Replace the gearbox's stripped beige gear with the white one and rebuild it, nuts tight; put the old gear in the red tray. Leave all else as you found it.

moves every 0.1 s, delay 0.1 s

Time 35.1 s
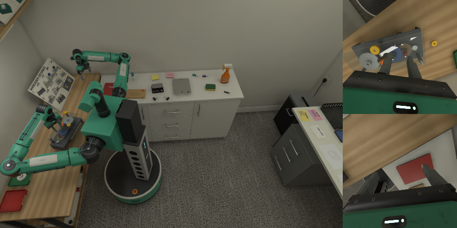C553 R314804589500600500528500596110e397781617 L297811456500600500433499426036e279771364

L523505535501542500500e489508544
L514512522501532500500
L507512509501520500500
L503507501500509499500
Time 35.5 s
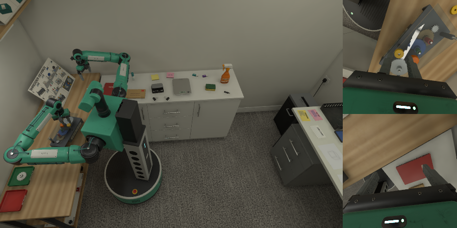C553 R314804589500600500528500596110e397781617 L305814469500600500404500472036e274773382

hold
L501500499500500500500
L501499499
L500504499
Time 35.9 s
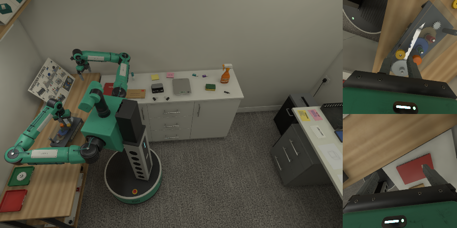C553 R314804589500600500528500596110e397781617 L305815469500600500403500476036e274775383

L499512499
L499517499
L500515499
L501509499
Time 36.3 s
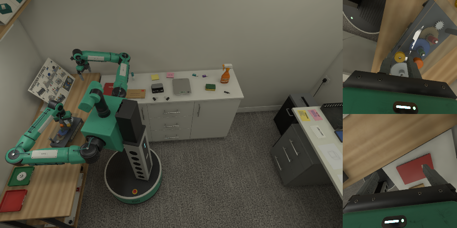C553 R314804589500600500528500596110e397781617 L304820469500600500403500476036e273777383

L501504499
hold
hold
L501499499500500501464
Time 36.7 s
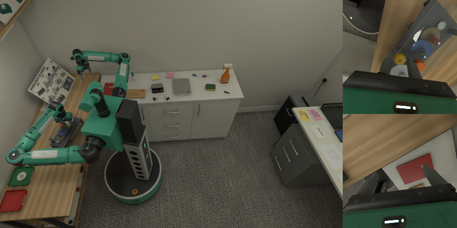C553 R314804589500600500528500596110e397781617 L304822469500600500403500476036e273779383

hold
hold
hold
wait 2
L501499499501477500500
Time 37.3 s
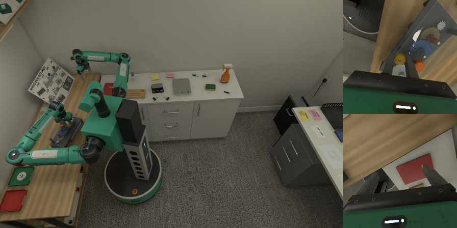C553 R314804589500600500528500596110e397781617 L304822469499600500403499476026e273779383

L501499499501454500500e502489498
L501499499501443500500
L501499499501443499500
L501499499501443499500e502490497
